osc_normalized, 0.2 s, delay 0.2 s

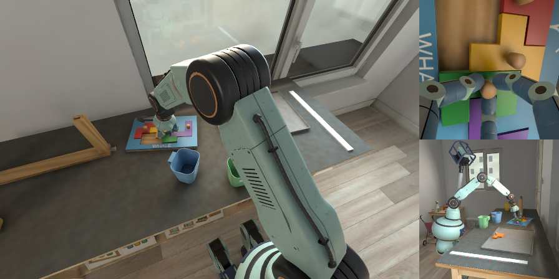R 605 136 41, 33 7 -94, 65 -74 17, 13, tips 0 -15 146, 12 6 146, -13 7 146. Base. Camera 50 177 636, 56 -27 -79, -44 -90 0

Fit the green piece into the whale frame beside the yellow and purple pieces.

[0.000, -0.002, -0.005, 0.000, -0.004, 0.000, 1.00, 0.000, 0.017, -0.013, -0.021, -0.005, -0.013, 0.015, -0.015, -0.012, 0.000, 0.000, 0.000]
